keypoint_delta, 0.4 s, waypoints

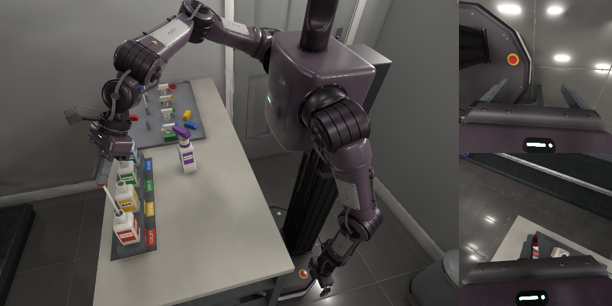R -312 457 396, -38 82 -42, -72 1 69, 10. L 383 1180 419, 1 100 1, 20 0 -98, 110. Base. Camera 1625, 0 69 72, 100 0 0

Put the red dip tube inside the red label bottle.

R500580500493500506507500493 L500500500 B500500500
